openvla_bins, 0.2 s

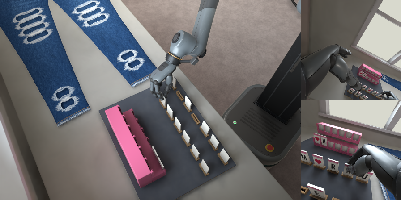R 50 -17 1012, 9 83 54, -92 28 -28, 0, tips 17 39 123, 24 55 125, 6 55 124, -13 40 63. L 412 90 566, -76 -11 64, 48 -77 43, 96, tips 17 13 122, 29 -106 124, 6 -107 125, -18 -107 121. Camera 946, -4 -51 -86

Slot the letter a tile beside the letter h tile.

124 131 112 128 128 128 0 128 128 128 128 128 128 128 128 128 128 128 127 128 128 128 128 128 128 255 128 128 128 128 128 128 128 128 128 128 128 128
